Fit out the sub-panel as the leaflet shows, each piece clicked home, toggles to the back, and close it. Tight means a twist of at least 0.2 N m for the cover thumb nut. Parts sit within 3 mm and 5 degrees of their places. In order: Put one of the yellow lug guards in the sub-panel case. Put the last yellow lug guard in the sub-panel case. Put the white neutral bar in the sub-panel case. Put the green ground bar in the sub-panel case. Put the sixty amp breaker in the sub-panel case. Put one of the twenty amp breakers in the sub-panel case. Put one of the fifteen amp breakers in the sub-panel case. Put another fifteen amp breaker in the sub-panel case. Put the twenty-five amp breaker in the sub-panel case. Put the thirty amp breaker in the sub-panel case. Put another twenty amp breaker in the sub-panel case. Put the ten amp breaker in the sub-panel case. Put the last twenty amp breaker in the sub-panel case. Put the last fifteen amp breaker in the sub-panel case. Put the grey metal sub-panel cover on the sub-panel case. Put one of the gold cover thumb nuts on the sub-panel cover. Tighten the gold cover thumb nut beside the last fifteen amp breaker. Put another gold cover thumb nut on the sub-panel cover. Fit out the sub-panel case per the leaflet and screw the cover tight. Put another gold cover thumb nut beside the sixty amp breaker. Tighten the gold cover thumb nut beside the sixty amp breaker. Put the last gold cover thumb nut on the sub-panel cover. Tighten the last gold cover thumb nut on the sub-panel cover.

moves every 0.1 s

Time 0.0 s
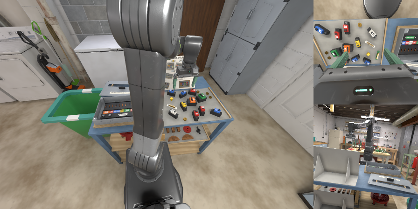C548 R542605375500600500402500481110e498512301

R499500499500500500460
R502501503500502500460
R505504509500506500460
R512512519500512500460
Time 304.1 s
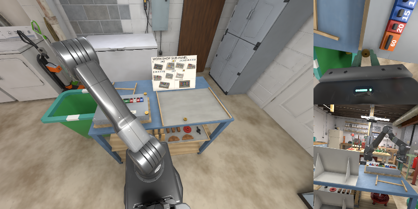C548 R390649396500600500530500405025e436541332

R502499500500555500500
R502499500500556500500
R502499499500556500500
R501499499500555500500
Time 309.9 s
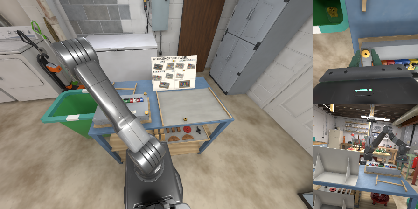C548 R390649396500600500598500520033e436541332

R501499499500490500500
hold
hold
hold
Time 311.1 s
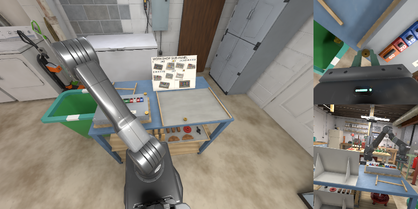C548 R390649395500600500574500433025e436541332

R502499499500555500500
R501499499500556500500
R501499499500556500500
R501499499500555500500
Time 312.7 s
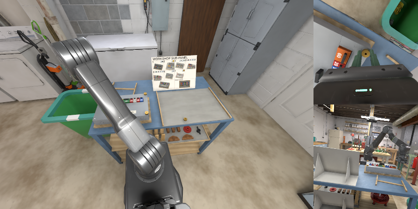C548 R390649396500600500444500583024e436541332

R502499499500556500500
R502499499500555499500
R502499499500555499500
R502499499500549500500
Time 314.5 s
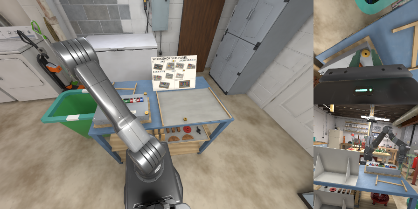C548 R390649396500600500518500598033e436541332

R501499499500446500500
R501499499500445500500
R501499500500444500500
R501499500500444500500
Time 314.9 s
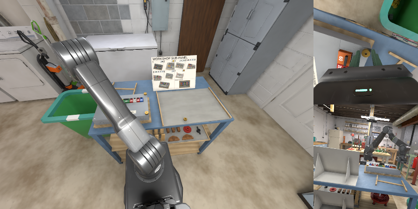C548 R390649396501600500439500579033e436541332

R501499499500445500500
R501499499500445500500
R501499499499445500500
R501499499499445500500
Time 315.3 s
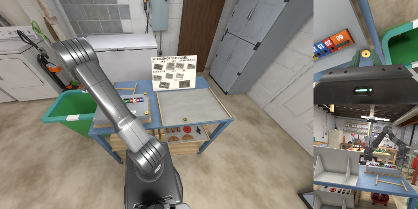C548 R390649396501600500400501507033e436541332

R501499500500444501500
R501499500500444501500
R501499499500445500500
R501499499500445500500
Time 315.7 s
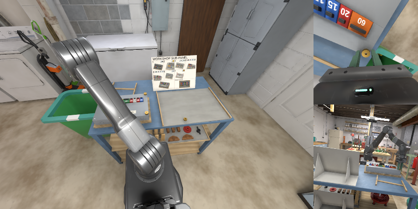C548 R390649396500600500429500430033e436541332

R501499499500445500500
R501499499500445500500
R501499499500444500500
R501499499500444500500
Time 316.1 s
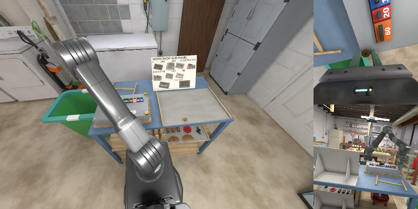C548 R390649396500600500506500400033e436541332

R501499500500445500500
R501499499500445500500
R502499499500445500500
R502499499500445501500
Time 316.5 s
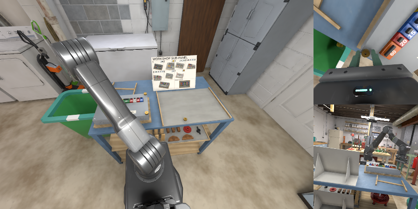C548 R390649396500600500578500438033e436541332

R501499500500445501500
R501499500500446500500
R501499499500456500500
R501499499500469500481
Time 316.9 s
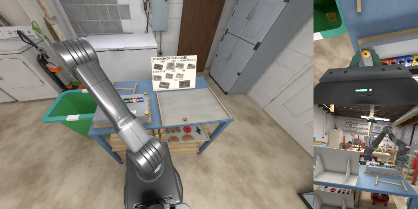C548 R390649396500600500599500510033e436542332

R501499499500483500500
hold
hold
R502499499500503500500
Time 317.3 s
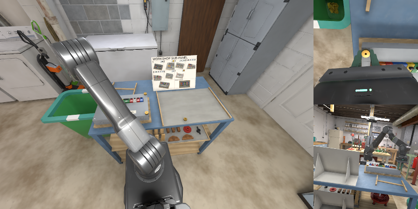C548 R390649396500600500597500525024e436542332

R502499499500516500500
R502499499500532500500
R501499499500546500500
R501499499501555500500
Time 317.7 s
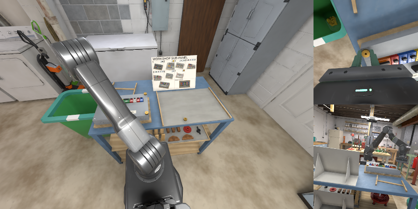C548 R390649396500600499598500481024e436542332

R501499499501558500500
R501499499500558500500
R501499499500559500500
R501499499500559500500
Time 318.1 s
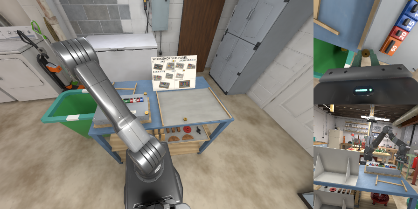C548 R390649396500600500547500412024e436541332

R501499499500559500500
R501499499500559500500
R501499500500558500500
R501499500500558500500
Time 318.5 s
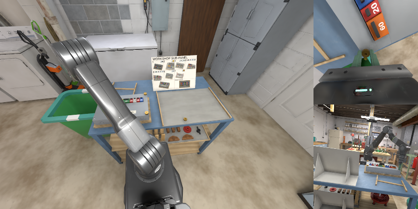C548 R390649396500600500461500408024e436542332

R501499500501559500500
R501499500501559500500
R501499499501558500500
R501499499501558500500
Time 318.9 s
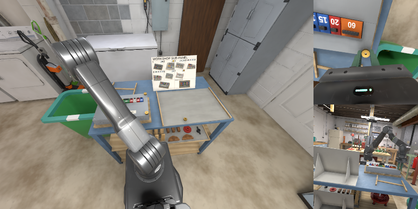C548 R390649396500600500404500473024e436542332

R502499499500559500500
R502499499500559500500
R502499500500559500500
R502499500501558500500
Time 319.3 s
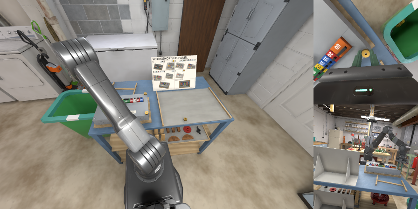C548 R390650396500600500419500558023e436542332

R502499499501558500500
R501499499500559500500
R502499499500559500500
R502499499500557500500
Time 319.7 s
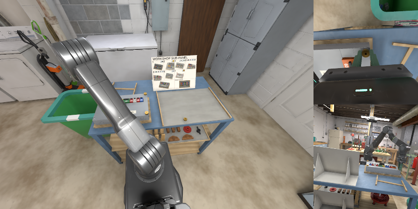C548 R390650396500600500494500600023e436542332

R502499499500550500500
R502499499500540500500
R502499499500523500500
hold
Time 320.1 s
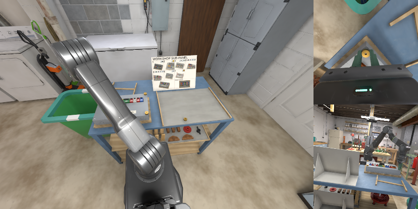C548 R390650396500600500550501586023e436541332

hold
hold
R502499499500500500510
hold
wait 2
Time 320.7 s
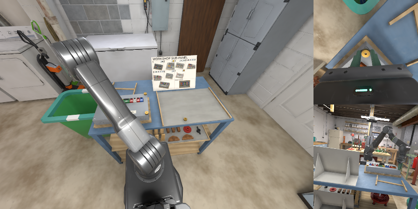C548 R390650395500600499551501586033e436541332

R501499500
hold
R501499499501493500500
R501499499501482500500
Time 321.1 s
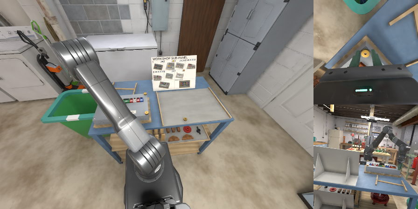C548 R390650396500600500548500588033e436541332

R501499499500468500500
R501499500500454500500
R501499500500446500500
R501499499500444500500
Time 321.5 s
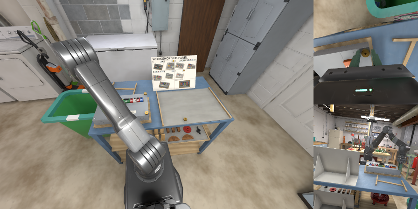C548 R390650396500600500485500599033e436541332

R501499499500444500500
R501499499500444500500
R501499499500444500500
R501499499500444500500
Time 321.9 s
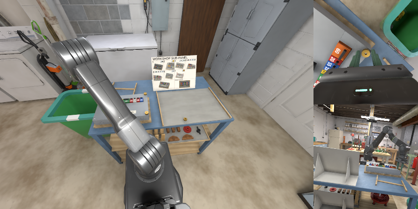C548 R390650396500600500416500554033e436541332

R501499499499444500500
R501499499499444500500
R501499500500444500500
R501499500500444500500
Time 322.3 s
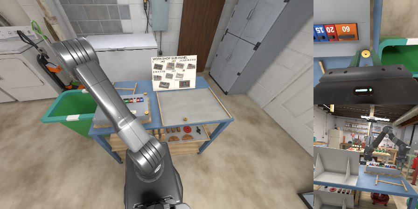C548 R390650396500600500404500472033e436542332

R501499499500444500500
R501499499500444500500
R501499499500444500500
R501499499500444500500
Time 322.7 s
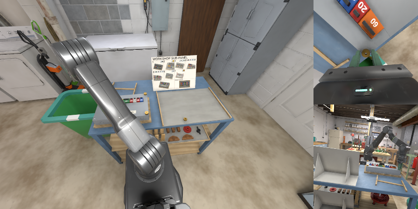C548 R390650396500600500458500409033e436542332

R501499499500444500500
R501499499500444500500
R501499499500444501500
R501499499500444501500
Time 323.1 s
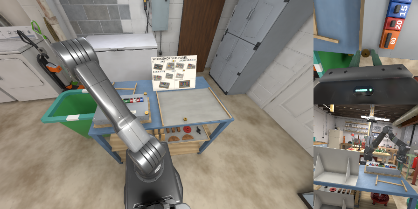C548 R390650395500600500541500409033e436541332

R502499500500450500500
R501499500500461500500
R501499499500476500481
R501499499500490500500
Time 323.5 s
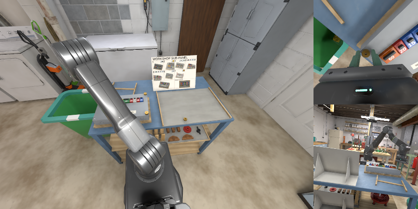C548 R390650396500600500585500448033e436542332

hold
hold
hold
hold
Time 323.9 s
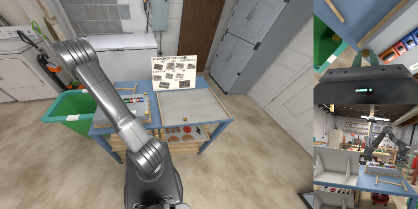C548 R390650396500600500586500449023e436542332

R501499499500507500500
R501499499500518500500
R501499499500533500500
R501499499501547500500
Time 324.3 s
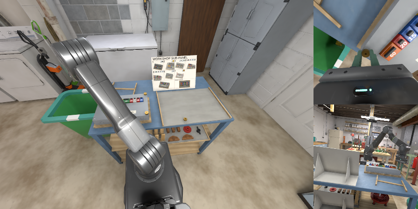C548 R390650396500600500569500428023e436542332

R501499499501555500500
R501499499500557500500
R501499499500558500500
R501499499500558500500
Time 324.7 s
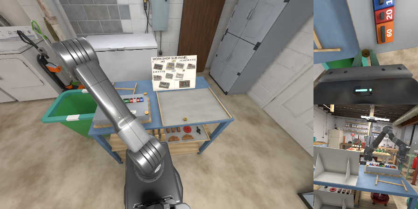C548 R390650396500600500490500400023e436542332

R501499500500558500500
R501499500500558500500
R501499500501558500500
R501499500501558500500
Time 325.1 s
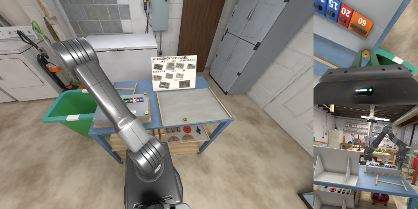C548 R390650396500600500417500444023e436542332

R501499500501558500500
R501499500501558500500
R502499500500558500500
R502499500500558500500
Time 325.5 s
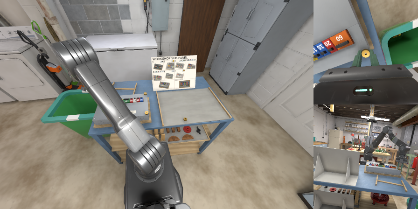C548 R390650396500600500404500529023e436542332

R502499500501551500500
R502499499501540500500
R501499499500526500500
R501499499500512500500
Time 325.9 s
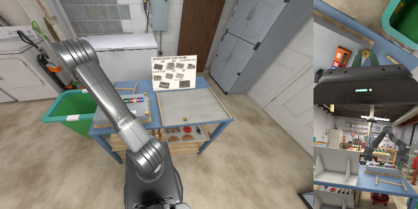C548 R390650396500600500437500578023e436541332

hold
hold
R501499499500501500515
hold
hold
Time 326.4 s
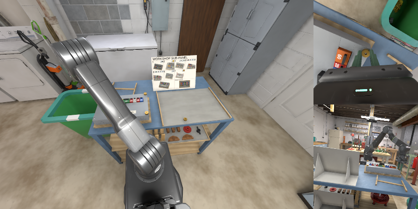C548 R390650396500600500439500579023e436541332

hold
hold
hold
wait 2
R501492500
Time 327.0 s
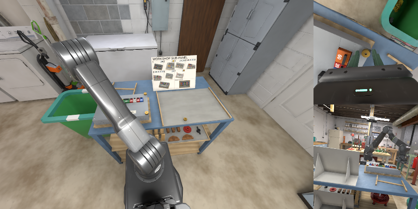C548 R390650396500600500440500580038e436542332

R502484500
R503476499
R506473498500499500500
R515480495500497500500
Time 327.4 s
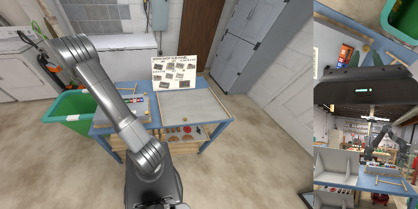C548 R391641395500600500439500579038e439538330

R527489493500495500500
R541496490500492500500
R553498486500489500500
R560499484500488500500
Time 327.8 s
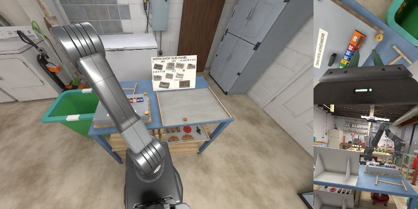C548 R407638392500600500430500572038e449530325

R562499484500488500500
R562499484500488499500
R562499484500487499500
R562499484500487500500
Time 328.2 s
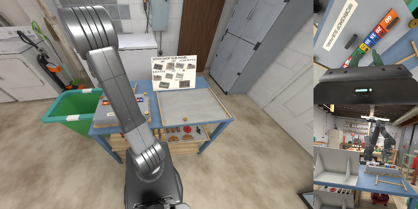C548 R434638385500600500418500557038e464521319

R562499484500488500500
R562499484500488499500
R562499484499487499500
R562499484499487499500
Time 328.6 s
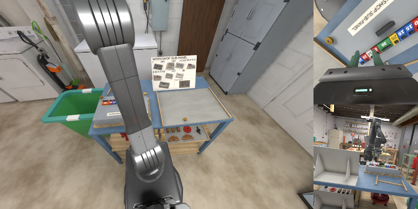C548 R461638379499600500408499540038e476516313

R562500484500488499500
R562500484500488499500
R562499485500487499500
R562499485500487499500
